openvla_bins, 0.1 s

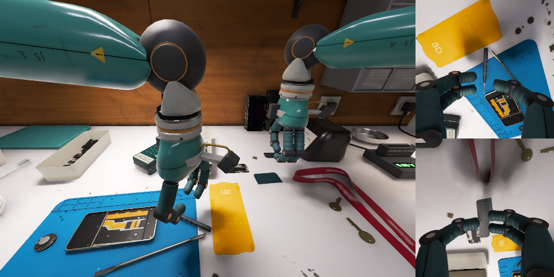R 180 44 389, 0 89 46, 0 46 -89, 12, tips 0 -17 130, 12 13 131, -12 13 131. L -38 119 284, 0 87 49, -42 45 -79, 24, tips 0 21 129, 12 -20 130, -12 -20 131. Base. Head -1 29. Camera 1047, 0 -88 -48

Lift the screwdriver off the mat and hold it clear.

128 128 128 128 128 128 0 128 128 128 128 128 128 128 128 128 127 134 131 128 128 128 47 128 127 128 128 128 128 128 128 128 128 128 128 128 128
